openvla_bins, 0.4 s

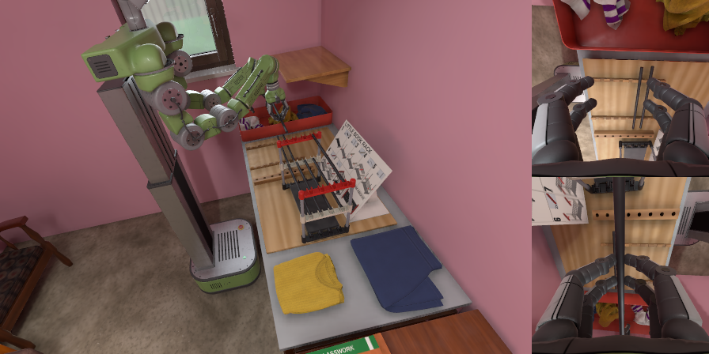R 69 -303 1267, 23 73 65, -96 29 1, 6, tips 19 -10 146, 18 11 146, -18 11 146, -18 -11 146. L -36 -424 1558, 15 74 66, 97 -23 4, 74, tips 18 45 147, 18 -45 147, -18 -45 146, -18 45 146. Base. Camera 952, -13 -74 -66

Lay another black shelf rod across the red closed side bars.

160 138 62 128 132 123 0 128 128 128 128 128 128 128 128 128 128 128 128 128 128 128 128 128 128 149 128 128 128 128 128 128 128 128 128 128 128 128 128 128 128
